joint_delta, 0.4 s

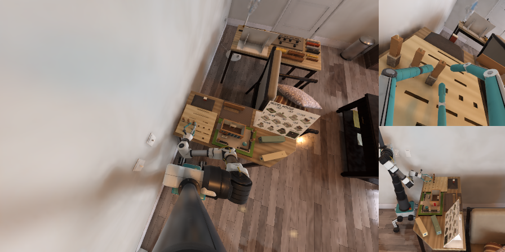R joints 33 11 -107 90 -34 -98 -156, 481 62 80, 92 -13 -38, -15 -99 0, 41, tips 0 -27 200, 23 13 200, -23 14 200. Torso joints 509. Base. Camera 29 7 1212, 35 7 -93, 20 -98 0

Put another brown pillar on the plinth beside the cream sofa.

R511500507467512536512501t500500500i500501500m500500500 B500500500
